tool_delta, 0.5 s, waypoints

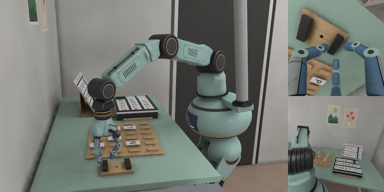R -146 481 944, 0 100 0, -98 0 -18, 41, tips 0 -27 147, 25 14 146, -25 15 146. Base. Camera 541, 0 26 97, 100 0 0

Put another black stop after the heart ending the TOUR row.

R498503529500500501500t500500501i500500500m500500500 B500500500
